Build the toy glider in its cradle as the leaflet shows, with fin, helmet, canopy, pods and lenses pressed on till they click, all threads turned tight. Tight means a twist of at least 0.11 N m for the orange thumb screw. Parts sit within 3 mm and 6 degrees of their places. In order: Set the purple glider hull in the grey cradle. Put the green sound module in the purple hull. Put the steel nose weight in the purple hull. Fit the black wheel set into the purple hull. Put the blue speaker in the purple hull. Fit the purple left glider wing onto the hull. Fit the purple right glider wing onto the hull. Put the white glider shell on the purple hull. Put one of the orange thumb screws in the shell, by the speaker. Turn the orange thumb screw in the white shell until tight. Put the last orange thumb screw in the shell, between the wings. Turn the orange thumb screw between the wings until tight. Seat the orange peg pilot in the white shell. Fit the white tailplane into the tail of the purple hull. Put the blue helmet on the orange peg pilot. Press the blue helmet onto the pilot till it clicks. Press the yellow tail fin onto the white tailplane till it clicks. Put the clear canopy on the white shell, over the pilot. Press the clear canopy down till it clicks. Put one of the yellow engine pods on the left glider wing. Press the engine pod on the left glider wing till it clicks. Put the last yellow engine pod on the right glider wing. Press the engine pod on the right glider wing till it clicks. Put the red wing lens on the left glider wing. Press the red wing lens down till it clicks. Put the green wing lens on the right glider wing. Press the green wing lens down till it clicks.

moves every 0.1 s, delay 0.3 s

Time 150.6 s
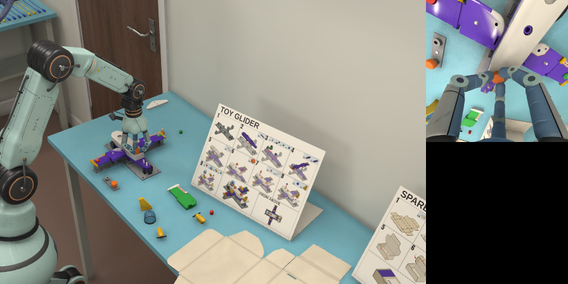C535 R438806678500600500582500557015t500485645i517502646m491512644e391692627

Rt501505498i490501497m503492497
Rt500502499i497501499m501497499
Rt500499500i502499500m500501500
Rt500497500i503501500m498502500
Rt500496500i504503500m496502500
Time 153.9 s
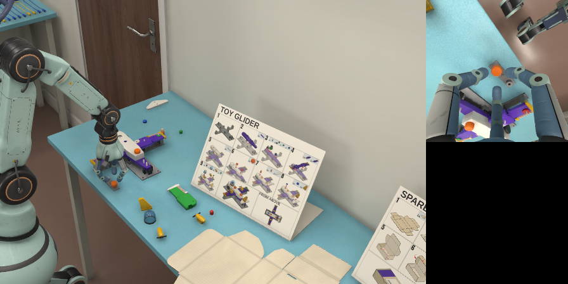C535 R421810645500600500414500552034t500475646i522512647m478512647e376683609

R500508500
R500502500
hold
Rt500505500i495497500m504498500
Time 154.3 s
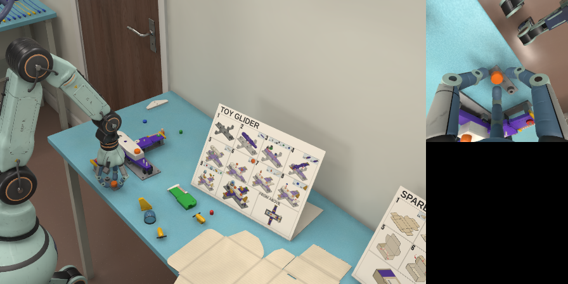C535 R421816645500600500415500552034t500475646i522512647m478512647e380684613

hold
Rt500505500i495497500m504498500
Rt500505500i495497499m504498500
Rt500505500i495497499m504498500
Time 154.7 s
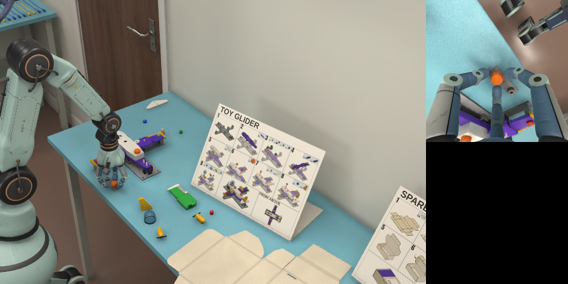C535 R421817645500600500415500552029t500477647i519511647m480512647e381684613

Rt500505500i495497500m504497500
Rt500502499i496498498m504498498
Rt500506497i491495495m509495495
Rt500510495i487492492m514492492
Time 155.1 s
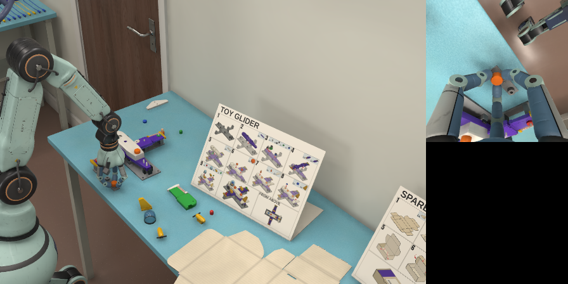C535 R421817645500600500415500552020t500482647i515509647m483510647e381684613

Rt500511494i486493492
Rt500510495
Ri487493493
hold
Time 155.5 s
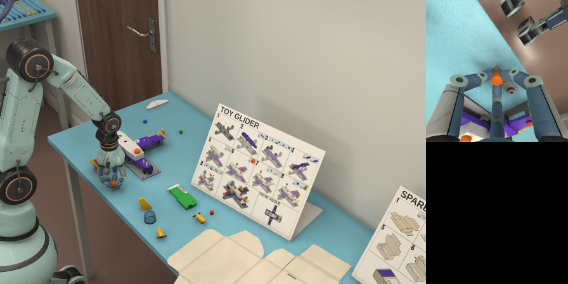C535 R421817645500600500415500552018t500483646i514507646m485509646e381684613

hold
R500497500
R500494500
R500492500
R500490501
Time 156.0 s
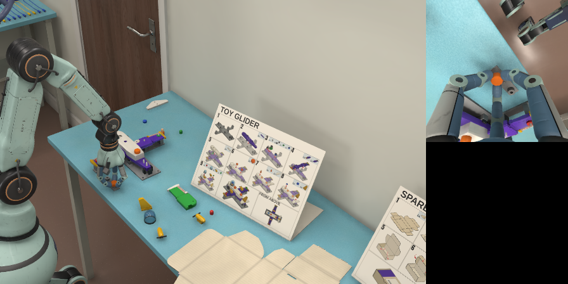C535 R421817645500600500415500552017t500484646i514508646m485509646e381684613

R501487503500498500500
R501483509500494500500
R502482523500485501500
R503484538500475501500
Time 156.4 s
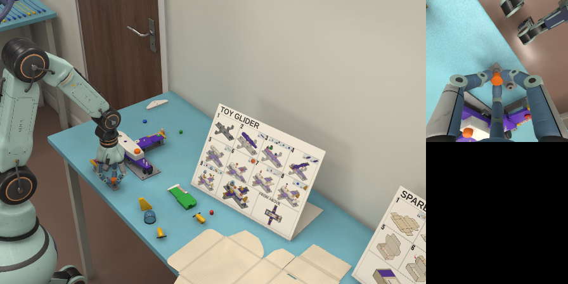C535 R421813645500600500414500552017t500484646i514508646m485509646e378683611

R504488549500467500500
R504491555500463500500
R505493558500462500500
R505493557501463500500
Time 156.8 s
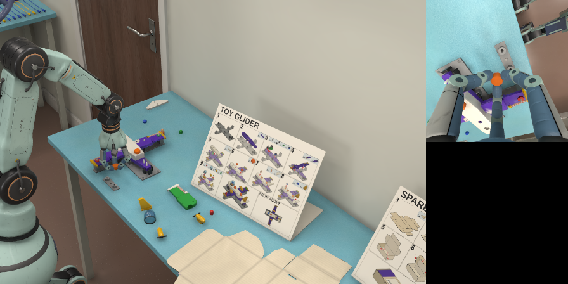C535 R422805657500600500403500525017t500484646i514508646m485509646e377683612

R504495553501465500500
R503497546501469500500
R503501533501477501500
R502504520501486501500
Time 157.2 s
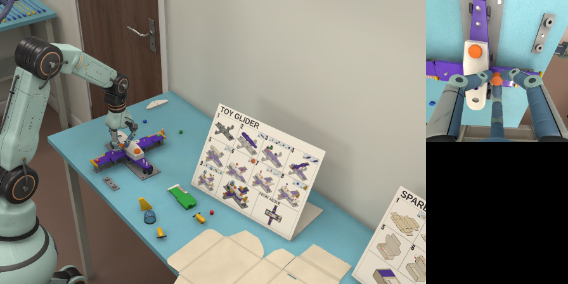C535 R425802682500600499405500469017t500484646i514508646m485509646e384688623

R501504509501494500500
hold
hold
hold
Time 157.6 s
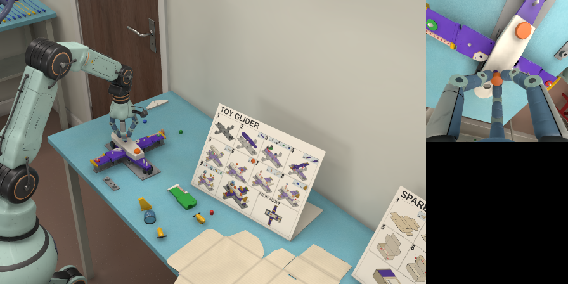C535 R426802695499600499419499442017t500484646i514508646m485509646e388693632

R500502500
R500504500
R500506499
R500507499500504500500
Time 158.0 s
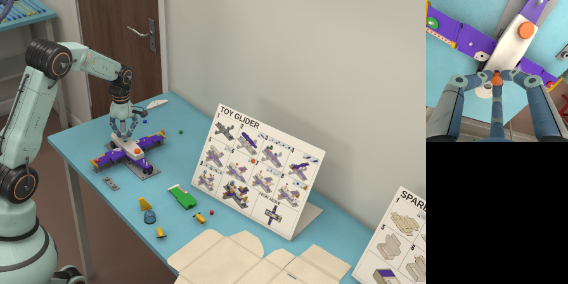C535 R426802695500600500419500442017t500484646i514508646m485509646e388694633

R500505500500524500500i487494493m513491493
R499502500500546500500
R499502500500556500500
R500502501500558500500
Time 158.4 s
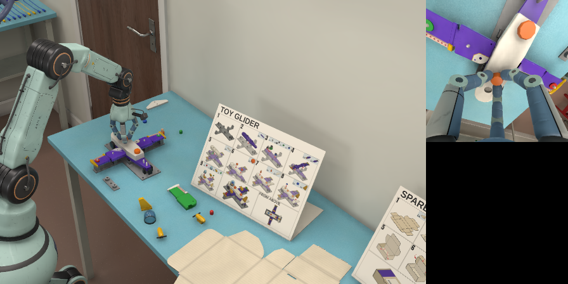C535 R426805695500600500415500448017t500484646i514507646m485510646e388694634

R500502501500559500500
R500502501500559500500
R500502501500558500500i486495493m512491493
R500502501500558500500
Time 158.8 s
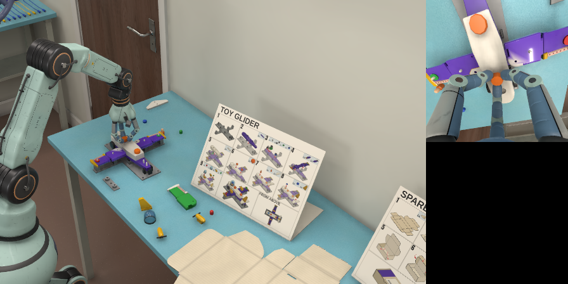C535 R426805695500600500404500527017t500484646i514507646m485509646e388694633

R501502500500559500500
R501502500500559500500
R501501500500558500500
R501501500500558500500
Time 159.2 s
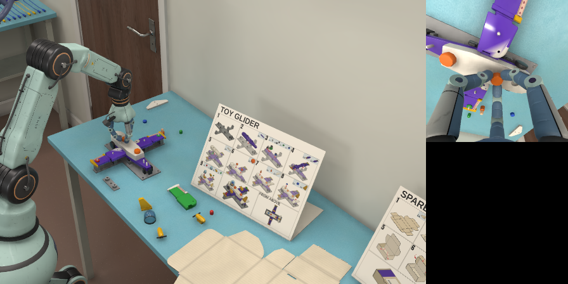C535 R425805695500600500449500586017t500484646i514507646m485509646e388694634

R501502500500558500500
R500502500500558500500
R500501500500559500500
R500501500500559500500
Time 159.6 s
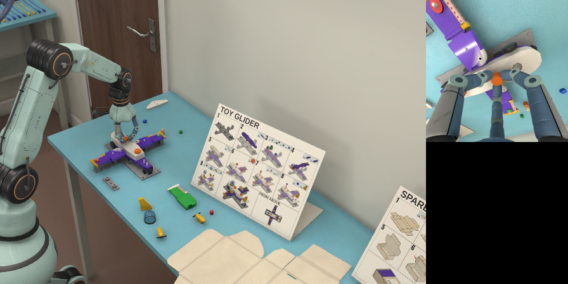C535 R425805695500600500543500590017t500484646i514507646m485509646e388694634

R500502500500559500500
R500502499500559500500i486496493m512490493
R500501499500559500500
R500501499500557500500
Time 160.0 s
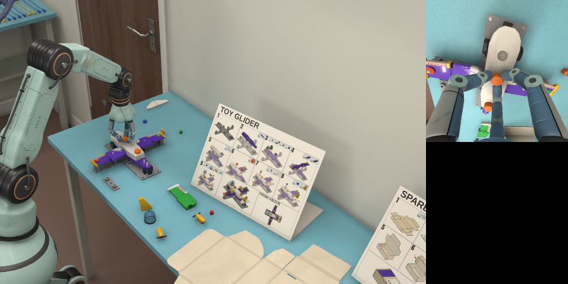C535 R426805695500600500597500525017t500484646i514508646m485509646e388694634

R500501500500558500500
R500501500500558500500
R499501500500558500500
R499501500500559500500
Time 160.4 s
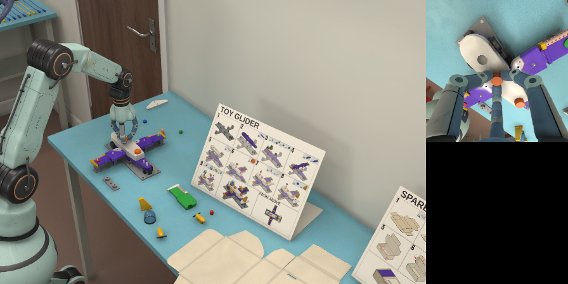C535 R426805695500600500581500441017t500484646i514508646m484509646e388694634

R500501500500559500500
R500501500500554500500
R500501500500534500500
hold
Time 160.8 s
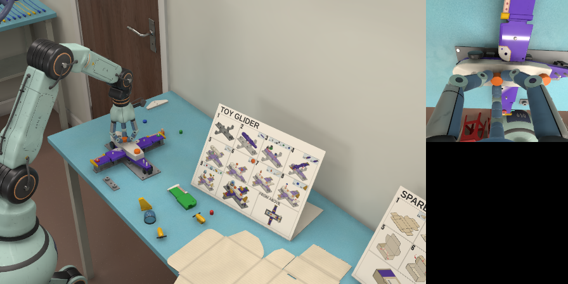C535 R426805695500600500506500400017t500484646i513508646m484509646e388694634

R500501500499502500500i487495494m513492493
hold
hold
Rt500507497i490496496m510494495
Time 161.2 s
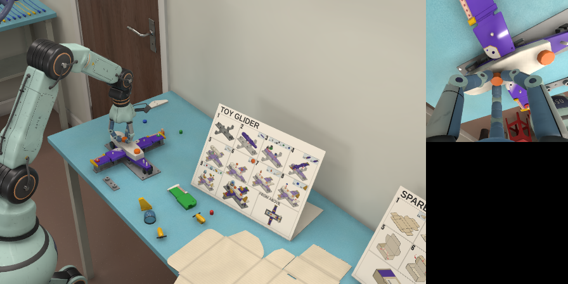C535 R426805695500600500466500406017t500484646i513508646m484509646e388694634

Rt500502499i497499498m504498498
Rt500499500i501500500m499500500
Rt500497500i503502500m497501500
Rt500495500i504502500m496502500
Rt500493500i506504500m495503500
Rt500495500i505503500m497502500
Rm499501500
R500500500500496500500
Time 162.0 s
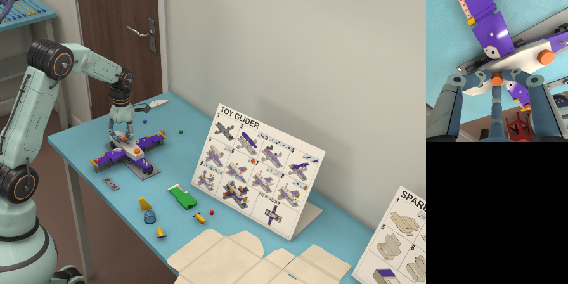C535 R426806695500600500466500406024t500480646i516510646m481510646e389695634

R500500501500475500500
R499500501500453500500
R499500500500443500500
R500499500500442500500
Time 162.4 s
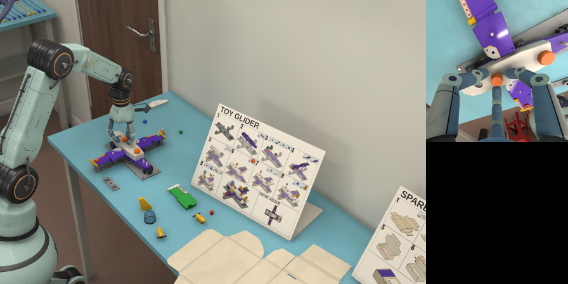C535 R426806695500600500468500405033t500476646i521513646m478512646e389695634

R500499500500442500500
R500500500500441501500
R500500500500441501500
R500500500500442500500
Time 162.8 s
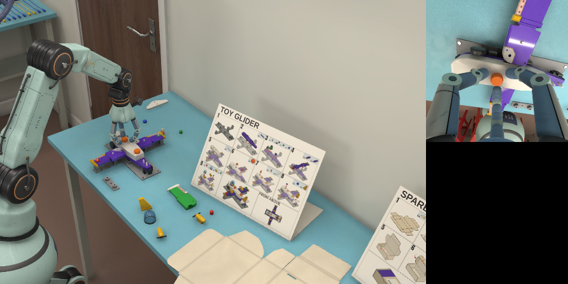C535 R425805695500600500544499410033t500476646i521513646m479512646e388694634

R500499500500442500500
R500499500500441500500
R500500500500441501500
R500500500500441501500
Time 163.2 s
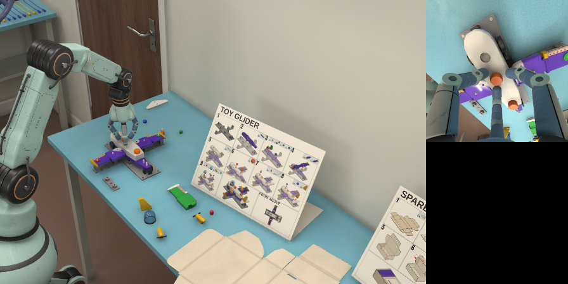C535 R425805695500600500598500478033t500476646i521513646m479512646e388694634

R500500500500441500500
R500499500500441500500
R500499500500441500500
R500500500500441500500
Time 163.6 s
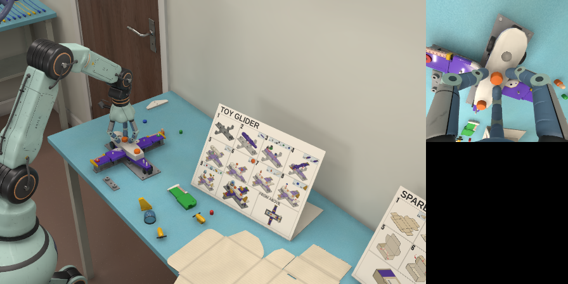C535 R425805695500600500579500561033t500476646i521513646m479512646e388694634

R500500500500441500500
R500500501500442500500
R500499500500441500500
R500500500500441500500
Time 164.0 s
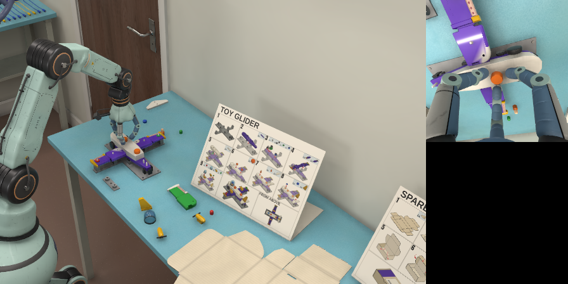C535 R425805695500600500512500599033t500476646i521513646m479512646e388694633

R500500500500441500500
R500500500500441500500
R500499500500441500500
R500499500500442500500
